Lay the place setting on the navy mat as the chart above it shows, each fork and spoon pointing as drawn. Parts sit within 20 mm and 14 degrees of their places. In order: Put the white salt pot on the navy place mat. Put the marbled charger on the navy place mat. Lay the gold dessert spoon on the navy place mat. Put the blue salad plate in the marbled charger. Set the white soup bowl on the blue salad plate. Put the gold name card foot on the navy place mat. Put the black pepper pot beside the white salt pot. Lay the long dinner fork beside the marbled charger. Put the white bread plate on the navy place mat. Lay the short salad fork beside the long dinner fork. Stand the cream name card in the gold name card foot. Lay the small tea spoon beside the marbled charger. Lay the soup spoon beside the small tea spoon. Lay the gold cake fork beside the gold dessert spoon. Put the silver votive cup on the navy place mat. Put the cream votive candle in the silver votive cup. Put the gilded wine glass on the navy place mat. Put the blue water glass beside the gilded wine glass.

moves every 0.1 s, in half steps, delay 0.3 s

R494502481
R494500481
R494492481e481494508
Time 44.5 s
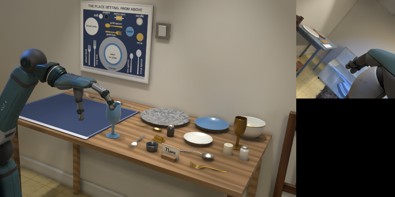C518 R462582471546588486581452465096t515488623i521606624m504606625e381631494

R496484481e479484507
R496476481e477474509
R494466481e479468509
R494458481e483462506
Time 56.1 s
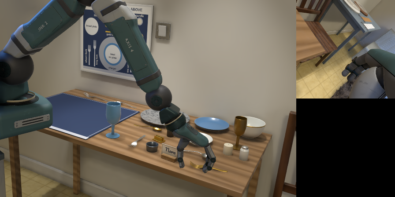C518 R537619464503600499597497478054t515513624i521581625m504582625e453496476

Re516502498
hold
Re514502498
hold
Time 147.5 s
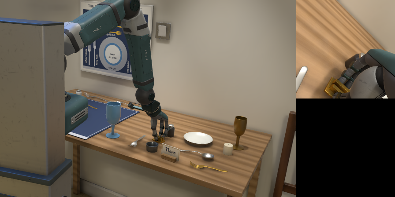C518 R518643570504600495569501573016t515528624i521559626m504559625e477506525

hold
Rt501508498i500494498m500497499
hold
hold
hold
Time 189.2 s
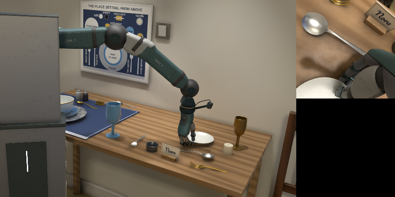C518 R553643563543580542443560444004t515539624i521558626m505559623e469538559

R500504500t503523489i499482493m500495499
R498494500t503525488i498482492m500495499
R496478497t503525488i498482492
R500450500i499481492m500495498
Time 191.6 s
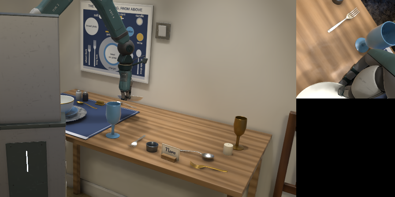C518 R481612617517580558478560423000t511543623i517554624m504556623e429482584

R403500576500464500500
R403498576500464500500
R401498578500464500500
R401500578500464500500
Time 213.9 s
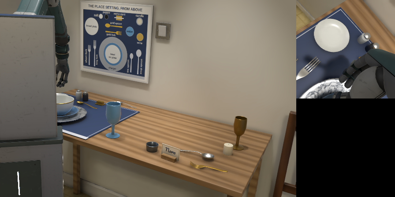C518 R391612654474586455536552578020t515530624i521564625m504564625e395494582

R627500422518498488500
R626500420518496486500
R628500416516496484500
R630500416515496480500
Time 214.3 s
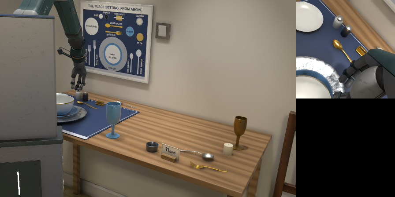C518 R420612638480592467539538583020t515530624i521564625m504564625e408484569

R632502414513496478500
R633502411511498477500
R633500411507500475500
R633502409505500474500
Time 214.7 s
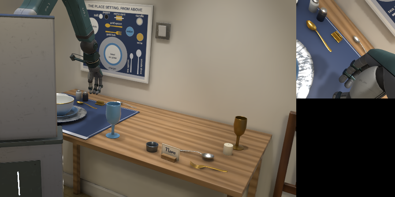C518 R445612623495597478542522588020t515530624i521564625m504564625e417481560

R633504407503502474500
R634502405501504476500
R603502421500504482500
R559502451
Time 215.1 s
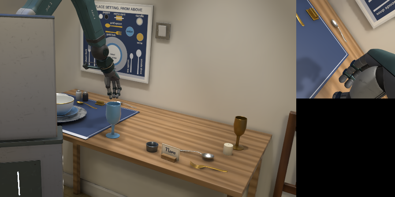C518 R470612607514598483546509588020t515530624i521564625m504564625e426481553

hold
hold
hold
R557502447501504494500
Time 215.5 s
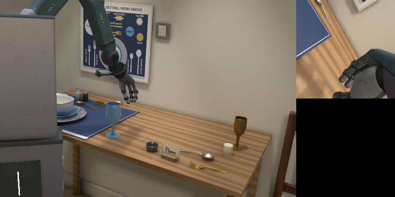C518 R485612598523596482549505587020t515530624i521564625m504564625e431482550

R600504414498508486500
R616506400498510486500
R609508403498510486500
R585518422497506490500
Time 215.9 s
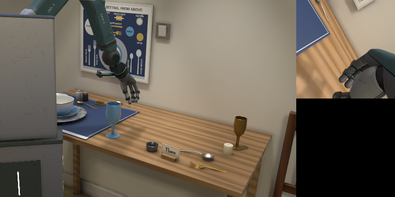C518 R489612595525595481550504586020t515530624i521564625m504564625e432483549

R554528443499502494500
R532522458
hold
hold
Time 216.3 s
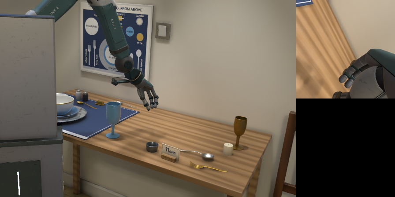C518 R509614581533591476557501582020t515530624i521564625m504564625e442487545

hold
B499500501
B491500508
B480500520
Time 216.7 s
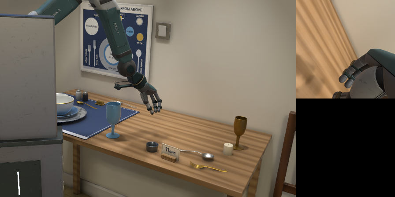C518 R512617579534591475558500582020t515530624i521564625m504564625e444489544

B474499529
R509500475 B480499527
B489500513
R512504483 B486500502
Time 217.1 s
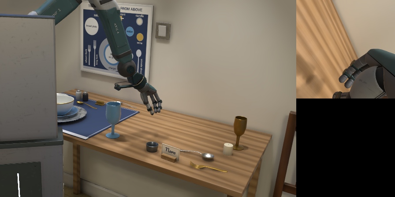C518 R511617576535591476555500583020t515530624i521564625m504564625e445489539

B472500499
B457500502
B448499503
B446499503
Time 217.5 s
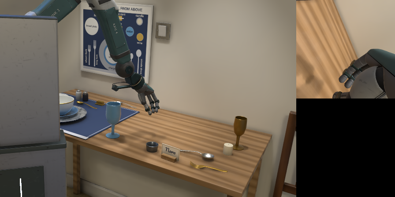C518 R510617576536590477553501585020t515530624i521564625m504564625e445489536

R511502479 B451499502
B462499501
B477499501
B488499500
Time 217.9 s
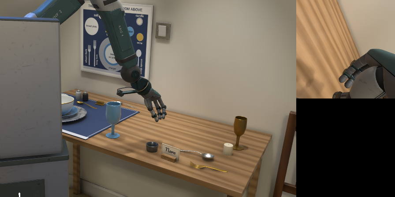C518 R516617555536591478552500585020t515530624i521564625m504564625e451489517

B487499489
B479500477
R514500470502500502500 B476500474
B484500484
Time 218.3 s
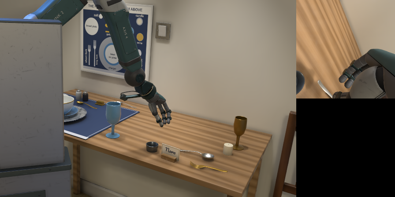C518 R520617544536591477552500585020t515530624i521564625m504564625e456489504

R508502483502498500500
hold
R511502477
hold
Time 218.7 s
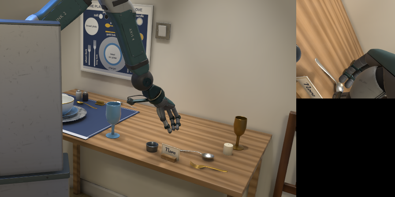C518 R527617529534591476557500582020t515530624i521564625m504564625e459489495

hold
hold
R511514475507508507500 B500500500
R512528471514520514500
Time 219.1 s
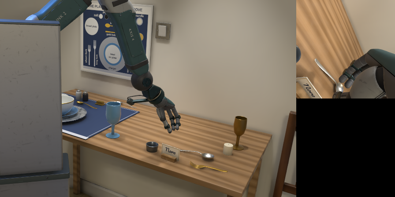C518 R527617530534591476557500582020t515530624i521564625m504564625e459489495

R514546472516524516500
R514560474514522516500
R511566475511514511500
R509562477
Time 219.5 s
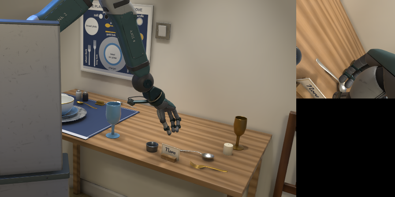C518 R526621529526594478565500576020t515530624i521564625m504564625e463493496

R509546477
R509530477
hold
R509504479
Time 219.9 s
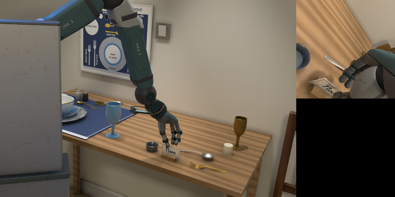C518 R526633529518596481572500569020t515530624i521564625m504564625e469500498

hold
R509502479502498500500
hold
Rt500504500i500497500m500495500
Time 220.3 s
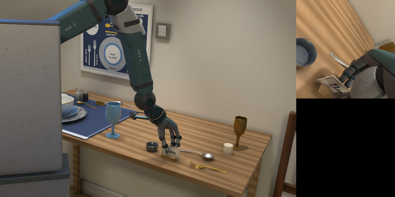C518 R526637529519596481572500570020t515530624i521564625m504564625e470503499

hold
R511500477t500504500i500497500m500495500
Rt500503500i500497500m500495500
R509500477t500503500i500497500m500495500
Rt499503500i500497500m500495500
